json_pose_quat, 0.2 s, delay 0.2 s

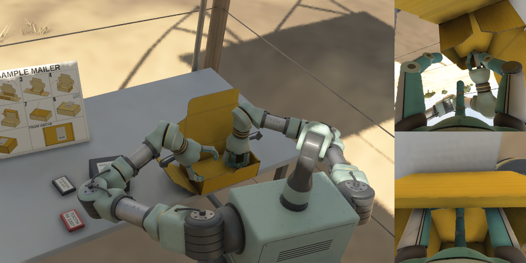R 571 -152 9, 2 0 -100, -93 37 -2, 0, tips 0 -10 139, 7 3 139, -6 3 139. L 490 16 120, 12 -66 -75, 93 34 -15, 77, tips 0 47 147, 40 -23 147, -40 -23 147. Base. Camera -678 632 1291, 71 -35 -62, -35 -93 12
{"right": {"position": [0.571, -0.152, 0.009], "rotation": [0.007, -0.561, 0.828, -0.005], "gripper": 0.000, "thumb": [0.000, -0.010, 0.139], "index": [0.007, 0.003, 0.139], "middle": [-0.006, 0.003, 0.139]}, "left": {"position": [0.490, 0.016, 0.120], "rotation": [0.246, 0.514, 0.780, -0.258], "gripper": 0.077, "thumb": [0.000, 0.047, 0.147], "index": [0.040, -0.023, 0.147], "middle": [-0.040, -0.023, 0.147]}, "base": [0.000, 0.000, 0.000]}

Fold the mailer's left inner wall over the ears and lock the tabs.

{"right": {"position": [0.565, -0.151, 0.002], "rotation": [0.001, -0.562, 0.827, 0.000], "gripper": 0.045, "thumb": [0.000, -0.033, 0.150], "index": [0.026, 0.016, 0.148], "middle": [-0.026, 0.015, 0.148]}, "left": {"position": [0.488, 0.016, 0.121], "rotation": [0.247, 0.515, 0.780, -0.257], "gripper": 0.078, "middle": [-0.041, -0.023, 0.147]}}
